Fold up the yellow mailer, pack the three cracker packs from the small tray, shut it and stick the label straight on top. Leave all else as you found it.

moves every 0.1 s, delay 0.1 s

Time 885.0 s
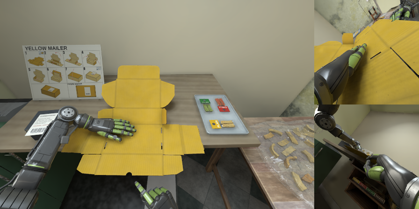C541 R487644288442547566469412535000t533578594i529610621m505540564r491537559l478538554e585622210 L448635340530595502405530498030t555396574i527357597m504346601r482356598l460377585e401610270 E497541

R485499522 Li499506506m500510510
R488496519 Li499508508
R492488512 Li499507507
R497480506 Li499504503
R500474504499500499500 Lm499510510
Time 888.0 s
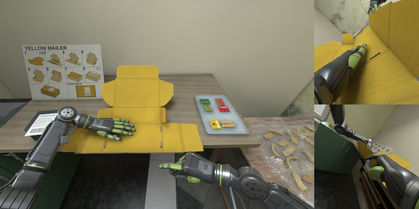C541 R517624299447582522424443530000t533578594i529610621m505540564r491537559l478538554e614604232 L448635340530595502405531496030t556396574i529357597m505347602r482355597l460377585e401609270 E497541

R538502509498495497500 Lm505512512
R527501506498496498500 Li497503503
R514500503
R505500501
hold
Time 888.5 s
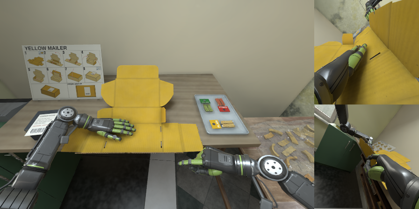C541 R532625302449585516419447526000t533578594i529610621m505540564r491537559l478538554e620595231 L447635340530595502405530496030t556396574i527357597m505346602r482355597l460377585e401610270 E497541

Lr500501501
Lm504513512
Li498502503r501501501
hold
R498499499
Li498502502
hold
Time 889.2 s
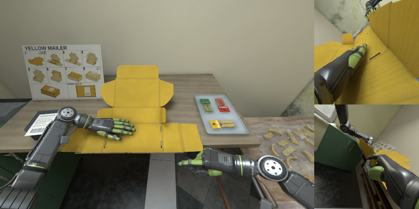C541 R532625302449585516419447526000t533578594i529610621m505540564r491537559l478538554e620595230 L447635340530595502405530496030t556396574i526357597m505347602r482355598l460377585e401610270 E497541

hold
R498507509500498498500 Lr500500501
R496513518500496497500 Li499502503
R497508526500494498500
R500499532500492499500 Li500502502r501503503
R498489539500490499500 Lr501504504
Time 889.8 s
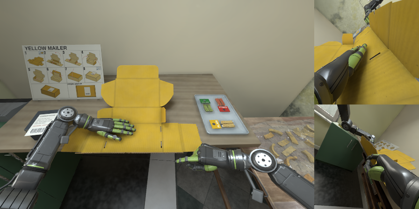C541 R531628308451586513417449522000t533578594i529610621m505540564r491537559l478538554e617600238 L447635340530595502405530496030t556396574i525356597m505346601r482355597l460377585e401610270 E497541

R493483543500489498500 Li501502502r500502502
R481481540500489498500 Lr500499499
R470482532500490497500 Li501501500
R461487518500490497500i499501500 Lm503512512r500499498
R458493505500491497500 Li500501500r499500500
